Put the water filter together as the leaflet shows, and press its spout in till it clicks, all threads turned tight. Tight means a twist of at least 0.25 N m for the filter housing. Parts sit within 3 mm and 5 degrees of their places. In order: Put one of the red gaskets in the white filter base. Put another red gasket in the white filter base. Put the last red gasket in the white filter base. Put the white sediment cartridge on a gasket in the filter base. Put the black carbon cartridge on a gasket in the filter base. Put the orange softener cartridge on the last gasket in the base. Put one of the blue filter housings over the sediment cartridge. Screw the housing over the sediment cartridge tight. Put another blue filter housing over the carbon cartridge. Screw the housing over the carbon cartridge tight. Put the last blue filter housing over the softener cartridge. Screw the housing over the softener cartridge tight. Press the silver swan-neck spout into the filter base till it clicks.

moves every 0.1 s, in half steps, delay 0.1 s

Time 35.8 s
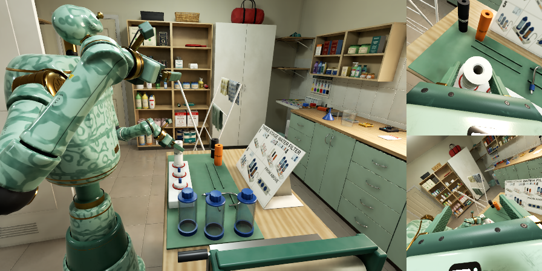C519 R470505412533507594587536466110e412555333 L471614524567565535548498412062e375599540

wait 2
L488482496500500500503
L479464492500500500507
L488450493500502500500
L508446503
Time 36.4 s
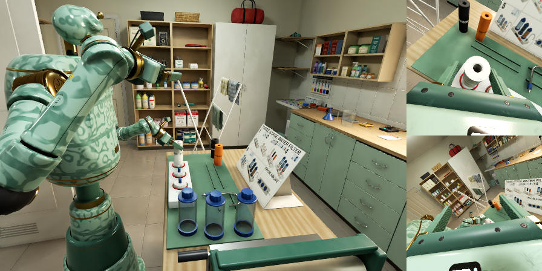C519 R470505412533507594587536466110e412555333 L469610523567565535548498412069e373599538

L544464521500504500500
L577488537502506501500
L591498545503506500500
L591500548501506498500e565480533
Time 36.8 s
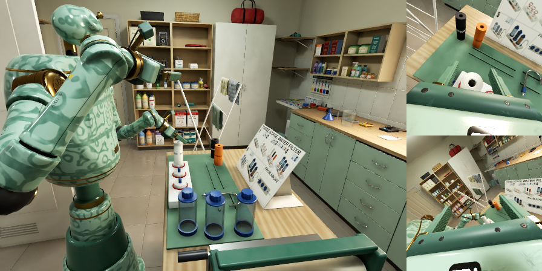C519 R470505412533507594587536466110e412555333 L480603528568565533544499410069e386597541

L588504553500508500500e557476537
L580508560500508500500
L572512571501506498500
L563518579501506498500
